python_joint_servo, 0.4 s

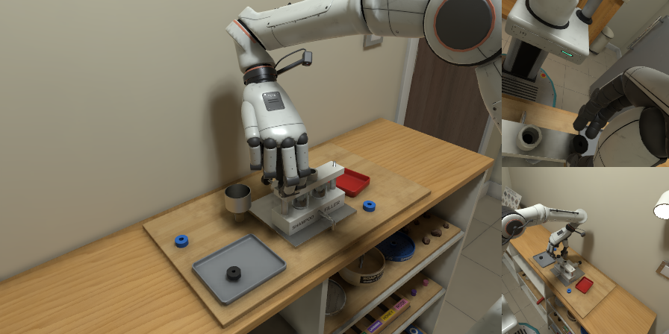R joints -5 33 74 -36 136 154, 556 80 149, 0 0 -100, -94 35 0, 33, tips 21 39 177, 34 94 178, 9 94 178, -14 57 93, -30 55 85. Torso joints 504. Base. Camera 63 507 577, 70 -49 -52, -59 -81 -4
arm.servo_j([-0.085, 0.570, 1.288, -0.624, 2.380, 2.685])
arm.gripper.move(0.033)
arm.move_thumb(0.021, 0.039, 0.177)
arm.move_index(0.034, 0.094, 0.178)
arm.move_middle(0.009, 0.094, 0.178)
arm.move_ring(-0.014, 0.057, 0.093)
arm.move_little(-0.030, 0.055, 0.085)
torso.move(0.504)
base.move(0.000, 0.000, 0.000)

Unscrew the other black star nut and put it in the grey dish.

arm.servo_j([-0.088, 0.573, 1.286, -0.633, 2.385, 2.673])
arm.gripper.move(0.020)
arm.move_thumb(0.021, 0.046, 0.177)
arm.move_index(0.034, 0.085, 0.178)
arm.move_middle(0.009, 0.085, 0.178)
